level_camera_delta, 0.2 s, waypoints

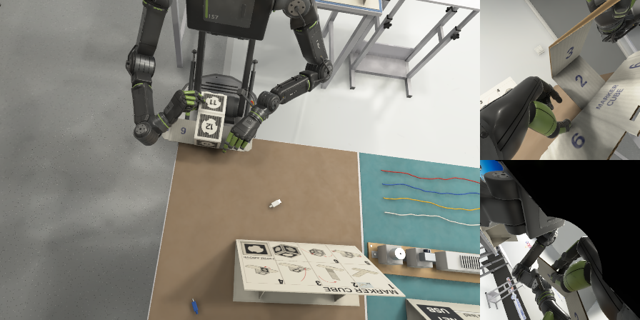R -19 971 584, 92 26 29, 6 -83 56, 0, tips 17 33 124, 24 49 125, 6 45 122, -10 43 56, -22 42 51. L 84 1067 451, -40 76 -52, 46 65 60, 23, tips 15 -21 124, 15 -73 125, 6 -43 74, -10 -40 66, -21 -39 59. Base. Camera 1101, 11 93 35, 99 -12 0

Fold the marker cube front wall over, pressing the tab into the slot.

R500527497455500504500t496517495i498493498m500499500r500499500l500500500 L501507501501500499519t500520500i500500500m500500500r500500500l501500500 B500500500
